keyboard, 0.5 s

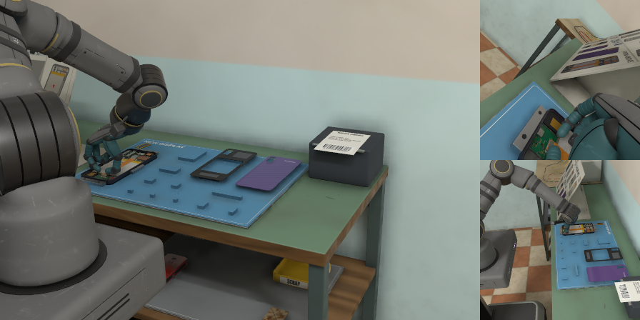R -281 442 1073, -5 100 -2, -86 -3 50, 6, tips 14 26 91, 15 53 92, 5 36 62. Base. Camera 1278, -1 36 93, 100 3 0

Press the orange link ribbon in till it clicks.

> d17 r2 w33 i1 q3 l2 x6 thumb 0 5 0 index 1 -8 0
